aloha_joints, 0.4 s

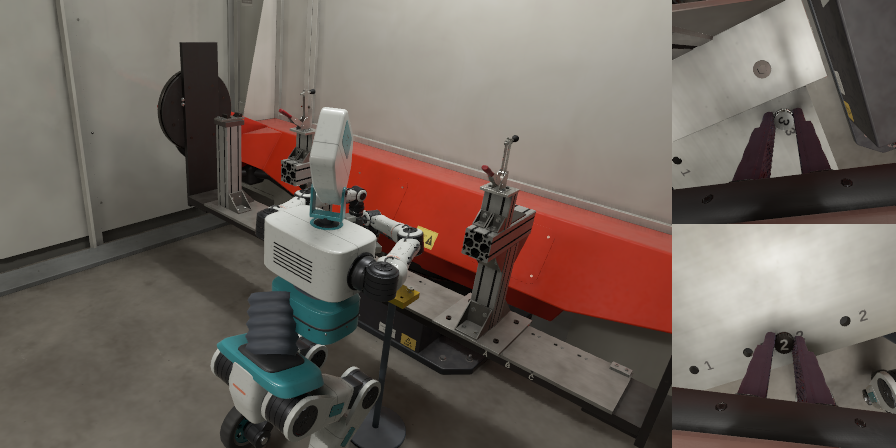R joints 89 -17 -100 51 -84 82 94, 472 134 29, 0 0 -100, -44 -90 0, 23. L joints 85 28 -89 36 89 -85 -96, 631 347 28, 0 0 -100, 97 -24 0, 24. Torso joints 50. Base. Camera -952 -945 1043, 68 61 -41, 69 -72 7
[1.479, 0.486, -1.559, 0.625, 1.550, -1.486, -1.673, 0.18, 1.555, -0.289, -1.753, 0.898, -1.467, 1.423, 1.638, 0.18, 0.050, 0.000, 0.000, 0.000]

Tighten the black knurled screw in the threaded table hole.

[1.508, 0.491, -1.615, 0.636, 1.592, -1.481, -2.440, 0.11, 1.576, -0.293, -1.765, 0.900, -1.446, 1.423, 2.416, 0.11, 0.045, 0.000, 0.000, 0.000]
